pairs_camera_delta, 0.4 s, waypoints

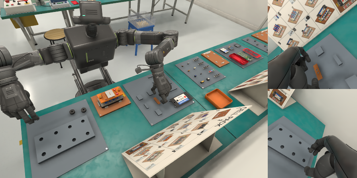R -386 93 550, -5 66 75, 51 66 -55, 38, tips 15 20 125, 24 74 125, 6 73 125, -10 40 66, -21 39 59. L 130 50 777, -5 66 75, -50 -67 55, 30, tips 16 -16 107, 16 -78 107, 6 -44 74, -10 -40 66, -21 -39 59. Base. Camera 639, 5 -66 -75

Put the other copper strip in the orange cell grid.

R: position x=+0 y=+0 z=+0 grip=-1 thumb thumb_x=+0 thumb_y=+0 thumb_z=+0 index index_x=+0 index_y=+0 index_z=-1 middle middle_x=+0 middle_y=+0 middle_z=+0 ring ring_x=+0 ring_y=+0 ring_z=+0 little little_x=+0 little_y=+0 little_z=+0 | L: position x=-1 y=+19 z=+22 grip=+1 thumb thumb_x=+1 thumb_y=+1 thumb_z=+0 index index_x=+0 index_y=+0 index_z=+0 middle middle_x=+0 middle_y=+0 middle_z=-1 ring ring_x=+0 ring_y=+0 ring_z=+0 little little_x=+0 little_y=+0 little_z=-1 | base forward=+0 left=+0 turn_left=+0.0
